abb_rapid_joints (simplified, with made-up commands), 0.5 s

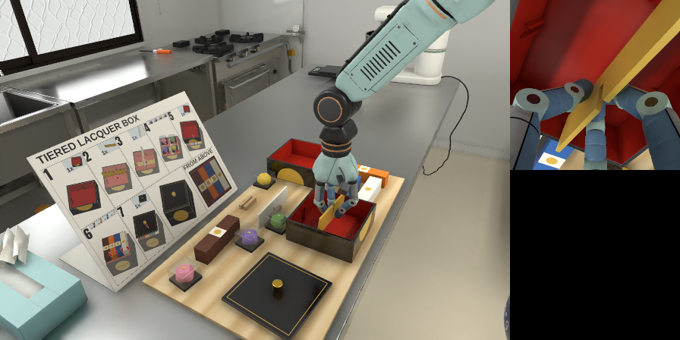R joints 13 17 113 3 42 -5, 400 -96 59, -3 0 -100, 98 -17 -3, 0, tips 0 -10 147, 5 5 145, -6 4 146. Torso joints 193. Base. Camera 317 577 553, 32 -80 -50, -94 -35 -4
MoveAbsJ [12.9,17.2,112.8,3.4,41.6,-5.2], v10, fine, tool0;
g_MoveTo 0.3;
Set_thumb [0.0,-10.2,146.6];
Set_index [4.6,4.8,144.9];
Set_middle [-6.2,4.3,145.8];
Set_torso [193.2];
Set_base [0.0,0.0,0.0];

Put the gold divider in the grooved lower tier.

MoveAbsJ [10.9,17.4,111.4,-2.3,44.4,0.3], v50, fine, tool0;
g_MoveTo 0.0;
Set_thumb [1.0,1.7,139.9];
Set_index [-6.4,-3.9,137.2];
Set_middle [6.5,-3.6,137.8];
Set_base [-0.1,-0.1,0.0];
